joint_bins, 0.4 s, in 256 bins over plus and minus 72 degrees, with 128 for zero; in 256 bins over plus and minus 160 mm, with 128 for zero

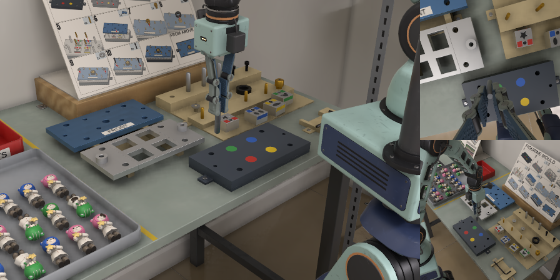R joints -21 24 11 123 -9 33 23, 377 206 925, 2 0 -100, 27 -96 0, 11. Torso joints 386. Base. Camera -579 741 1436, 77 -42 -48, -47 -88 2

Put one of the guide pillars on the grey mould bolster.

116 117 130 149 128 118 143 0 128 128 128 128
